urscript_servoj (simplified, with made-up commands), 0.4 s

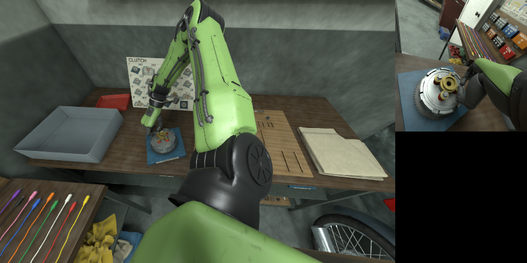R joints -50 125 94 43 59, 426 -347 96, -1 2 -100, 19 98 2, 0, tips 18 35 106, 19 56 108, 7 45 63, -11 42 56. Torso joints 713. Base. Head -66 52. Camera 80 -68 611, 25 -56 -79, -91 -41 0
servoj([-0.8805, 2.1733, 1.6448, 0.7522, 1.0385])
rq_move(255)
set_thumb([0.018, 0.035, 0.106])
set_index([0.019, 0.056, 0.108])
set_middle([0.007, 0.045, 0.063])
set_ring([-0.011, 0.042, 0.056])
set_torso([0.713])
set_base([0.000, 0.000, 0.0000])
set_head([-1.1526, 0.9089])

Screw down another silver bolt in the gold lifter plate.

servoj([-0.8307, 2.0640, 1.6838, 0.6569, 1.2444])
set_thumb([0.018, 0.042, 0.102])
set_index([0.020, 0.048, 0.103])
set_base([0.000, 0.000, 0.0001])
